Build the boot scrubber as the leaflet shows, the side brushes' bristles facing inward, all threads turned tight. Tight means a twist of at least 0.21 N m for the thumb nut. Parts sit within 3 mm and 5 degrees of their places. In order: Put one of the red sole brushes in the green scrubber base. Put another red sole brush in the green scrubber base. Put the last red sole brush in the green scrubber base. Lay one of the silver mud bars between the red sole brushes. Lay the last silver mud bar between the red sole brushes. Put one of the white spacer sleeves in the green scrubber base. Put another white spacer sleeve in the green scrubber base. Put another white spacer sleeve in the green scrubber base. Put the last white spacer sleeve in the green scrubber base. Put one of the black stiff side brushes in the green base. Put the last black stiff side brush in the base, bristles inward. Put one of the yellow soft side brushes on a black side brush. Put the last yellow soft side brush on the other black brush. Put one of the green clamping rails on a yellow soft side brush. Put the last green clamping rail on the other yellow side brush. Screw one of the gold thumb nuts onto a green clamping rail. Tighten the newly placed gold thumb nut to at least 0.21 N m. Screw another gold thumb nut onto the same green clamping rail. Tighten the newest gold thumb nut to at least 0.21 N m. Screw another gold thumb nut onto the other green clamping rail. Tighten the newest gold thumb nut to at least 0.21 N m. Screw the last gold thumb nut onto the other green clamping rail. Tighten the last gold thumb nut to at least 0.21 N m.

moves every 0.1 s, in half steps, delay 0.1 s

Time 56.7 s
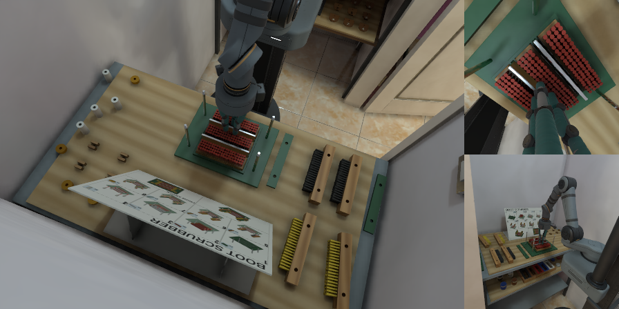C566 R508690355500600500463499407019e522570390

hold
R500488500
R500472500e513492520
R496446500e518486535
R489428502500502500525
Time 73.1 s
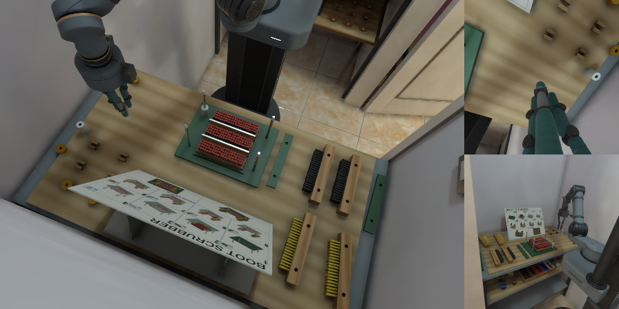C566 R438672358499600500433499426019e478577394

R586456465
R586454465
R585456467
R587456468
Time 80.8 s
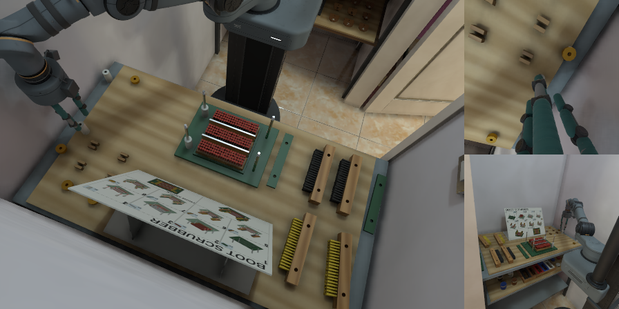C566 R395686357500600500433500426043e442610391

R499506497
R498514496
R498526496
R499540497
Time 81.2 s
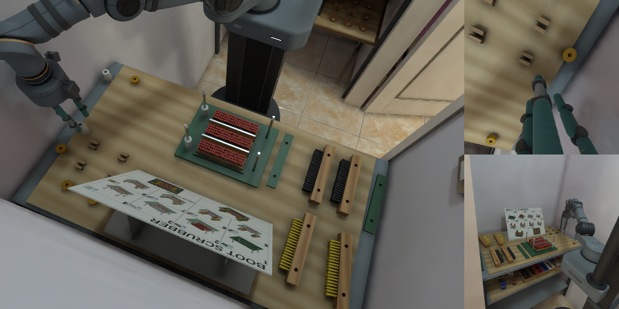C566 R395689356500600500433500426043e442612391

R501540498
R500528500
R500516500
hold
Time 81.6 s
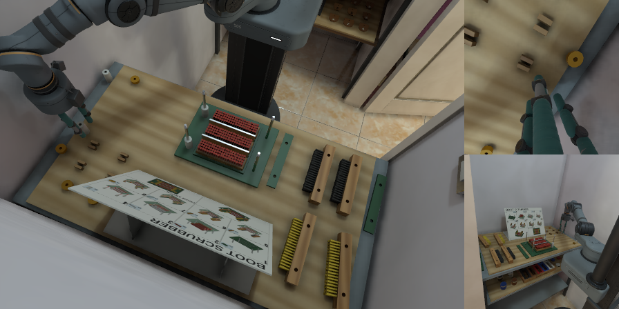C566 R395696356500600500433500426043e442614390

hold
R498500499
R500500500500500500460
R500500500500500500460
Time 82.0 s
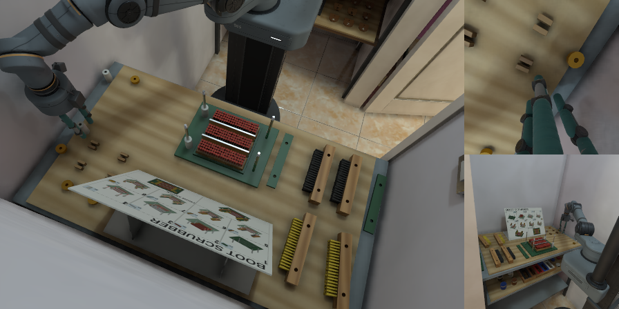C566 R395696356500600500433500426041e442614390

R500500500499500502460
R500500500500500500462
hold
R499500502500500500500
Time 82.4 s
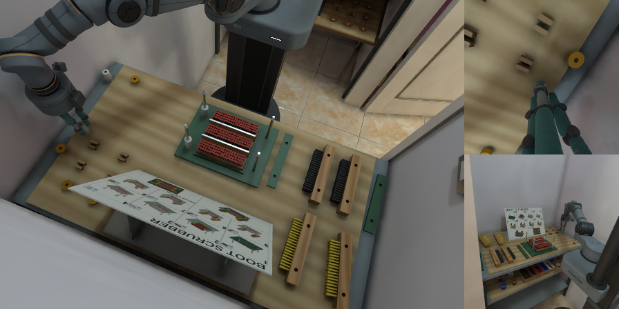C566 R395696356500600500433500426020e442614390

hold
hold
hold
hold
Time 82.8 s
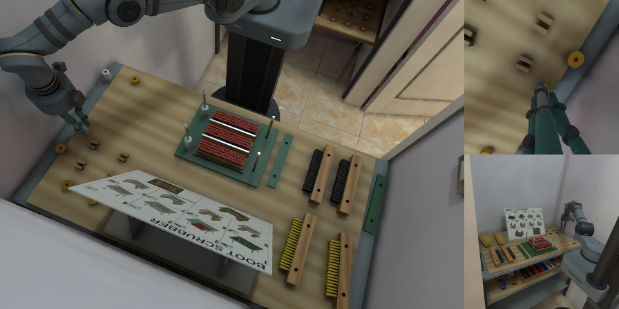C566 R395696356500600500433500426019e442613390

hold
hold
R500488500
R504474498
R518454495500498500500
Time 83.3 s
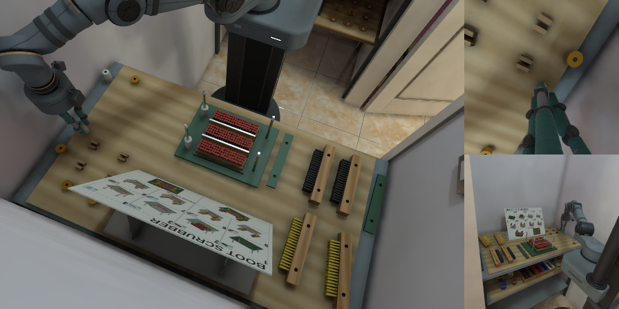C566 R395693356500600500433500426019e442612390

R539442492500494500500
R567448484500492500500e558432487
R590462479501490498500
R599470475503488499500
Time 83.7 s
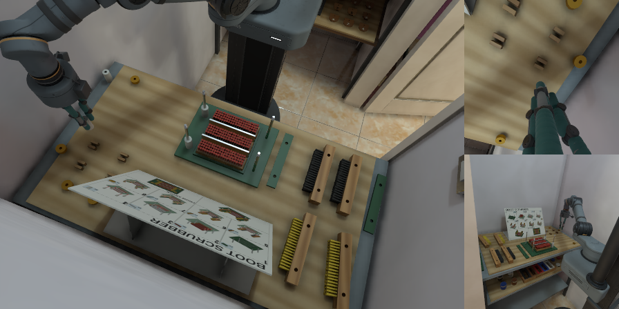C566 R408683352500600499437499422019e454598388

R598472477503488499500
R597474479501490498500
R595474478501490498500
R597472474501488498500
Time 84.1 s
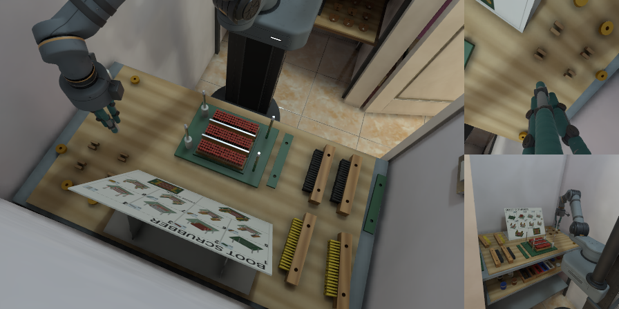C566 R433676347499600499445499416019e471585387

R597472474501488498500
R596472476501488498500
R598472477501488498500
R596472476501490498500
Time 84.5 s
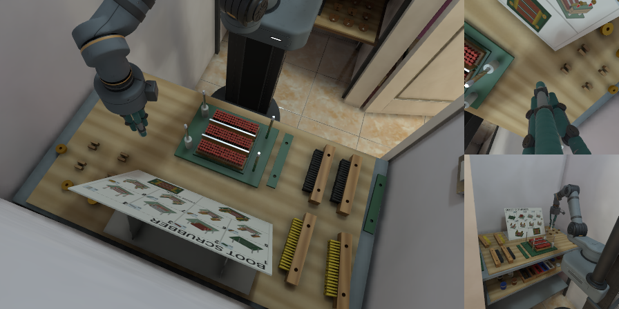C566 R452670342499600499452499412019e486578386

R596472476500490500500
R596474476500488500500
R596474476501488498500
R596472476501490498500
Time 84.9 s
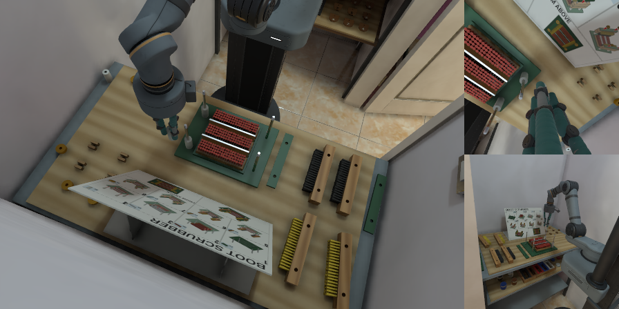C566 R473664337499600499460499408019e500573387

R594472475500490500500e562492497
R594474475500488500500
R597472474500488500500
R596472476501488498500
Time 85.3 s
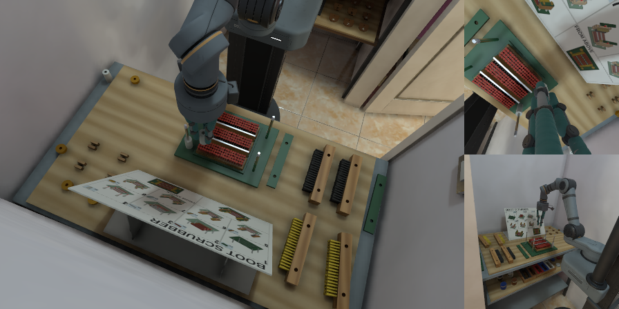C566 R495658331499600499468499405019e513572386

R593474477501490498500
R596474476500490500500
R594478475500488500500
R580502480500490500500
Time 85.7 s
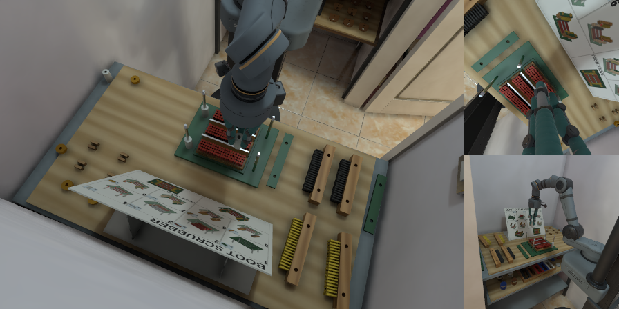C566 R516652326499600500476500403019e523572384

R559528486500494500500
R531536492499496497500
R509530497
R497516501498500499500
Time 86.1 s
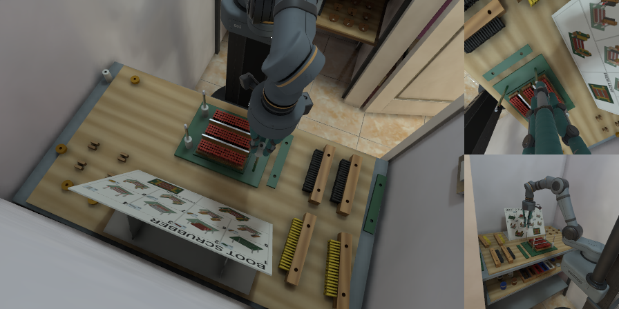C566 R524659324500600500479500402019e527574382

hold
hold
hold
R505500508
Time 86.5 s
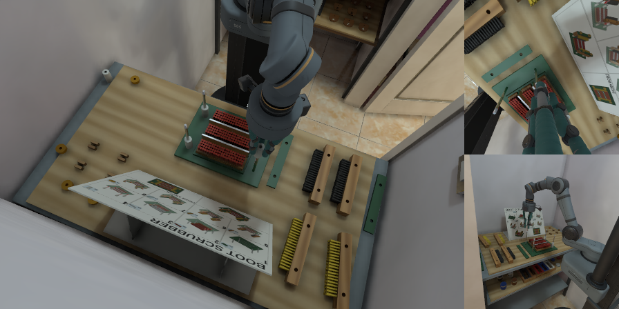C566 R524659324500600500479499402019e527573382

R507502514
R507504512
R502506504
R500510500
